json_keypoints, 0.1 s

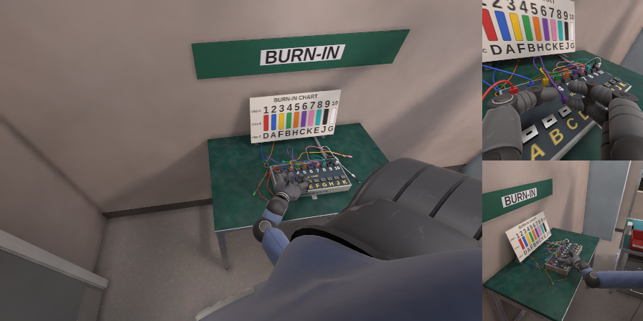R 467 -613 102, 39 -86 -31, -90 -44 8, 14, tips 0 -19 159, 15 18 160, -15 17 160. Base. Head -35 50. Camera 114 -50 952, 53 -37 -77, -57 -82 0
{"arm": {"points": [420.0, -508.9, 138.9, 482.4, -605.3, 100.3, 452.2, -620.0, 102.9], "thumb": [0.0, -18.8, 158.5], "index": [15.2, 17.6, 159.8], "middle": [-15.2, 17.3, 160.2]}, "base": [0.0, 0.0, 0.000], "head": [-0.610, 0.874]}

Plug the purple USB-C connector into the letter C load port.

{"arm": {"points": [420.5, -508.4, 136.3, 483.0, -604.8, 97.7, 452.5, -619.7, 100.4], "thumb": [0.0, -18.6, 158.5], "index": [15.2, 18.2, 159.8], "middle": [-15.2, 17.8, 160.1]}, "base": [0.0, -0.1, 0.000], "head": [-0.607, 0.873]}
